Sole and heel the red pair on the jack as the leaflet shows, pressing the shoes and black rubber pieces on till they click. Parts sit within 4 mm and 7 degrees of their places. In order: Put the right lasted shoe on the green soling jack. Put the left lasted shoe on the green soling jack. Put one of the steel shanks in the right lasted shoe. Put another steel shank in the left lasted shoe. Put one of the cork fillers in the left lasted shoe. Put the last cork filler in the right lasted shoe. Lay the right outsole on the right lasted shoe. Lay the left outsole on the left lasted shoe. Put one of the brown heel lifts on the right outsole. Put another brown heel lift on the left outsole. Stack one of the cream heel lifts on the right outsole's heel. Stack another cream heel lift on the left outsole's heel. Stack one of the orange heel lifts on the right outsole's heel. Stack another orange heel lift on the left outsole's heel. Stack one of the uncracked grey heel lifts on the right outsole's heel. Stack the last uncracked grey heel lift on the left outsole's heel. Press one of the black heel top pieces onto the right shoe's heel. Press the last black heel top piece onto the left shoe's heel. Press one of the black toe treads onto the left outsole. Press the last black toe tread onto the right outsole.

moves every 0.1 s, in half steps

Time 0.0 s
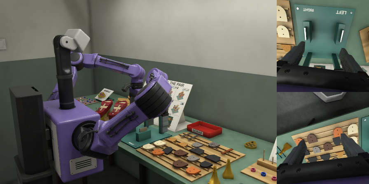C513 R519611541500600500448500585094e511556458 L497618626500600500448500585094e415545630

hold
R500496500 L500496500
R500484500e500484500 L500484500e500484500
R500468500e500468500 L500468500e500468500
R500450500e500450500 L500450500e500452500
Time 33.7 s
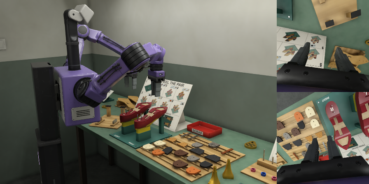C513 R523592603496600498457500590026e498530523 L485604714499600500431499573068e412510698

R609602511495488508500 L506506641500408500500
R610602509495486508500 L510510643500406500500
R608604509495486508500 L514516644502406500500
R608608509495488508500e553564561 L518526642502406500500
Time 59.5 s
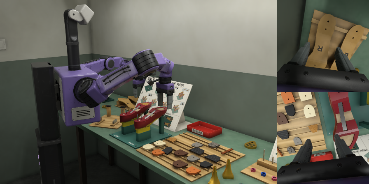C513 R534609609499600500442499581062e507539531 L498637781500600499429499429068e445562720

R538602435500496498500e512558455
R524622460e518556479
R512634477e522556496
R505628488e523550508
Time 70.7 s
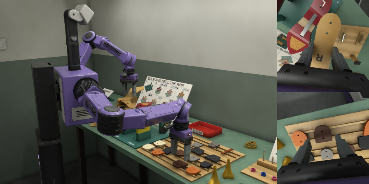C513 R544642534500600500440500580066e475582486 L486604658500600502410499545049e424522711

L547508349496542500500e604498413
L549508352496542500500e602508408
L551508354498542500500e599516404
L543522373498536500500e586524415
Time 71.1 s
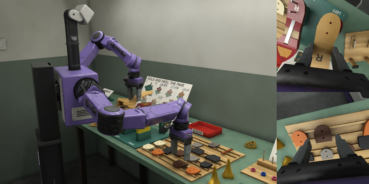C513 R544642534500600500440500580066e475582486 L494605635500600501423500564049e440522697

L532540402498526500500e570530434
L519542439e548526458
Le528518478
L503514488
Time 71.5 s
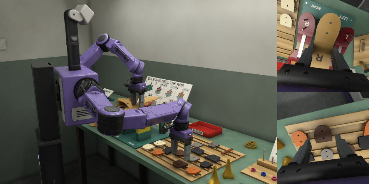C513 R544642534500600500440500580066e475582486 L497610626501600501428500570049e449526688

L500506496498502500500
hold
hold
L519500486
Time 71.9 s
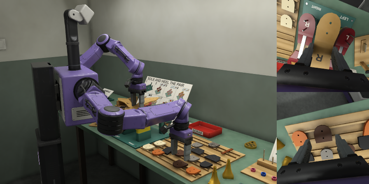C513 R544642534500600500440500580066e475582486 L497611625501600500429500570049e449526688

L538498473
L556498459500498500500
L562500451
L556504457500498500500
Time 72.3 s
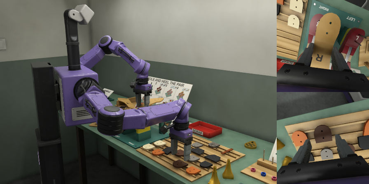C513 R544642534500600500440500580066e475582486 L505611619500600500428500570049e453529682

L541508467
L524516482
L511518493e515516491
L504516498
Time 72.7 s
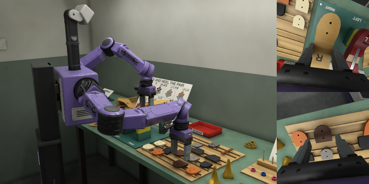C513 R544642534500600500440500580066e475582486 L509613616500600500428500570049e457532676

hold
hold
hold
hold
L500516500
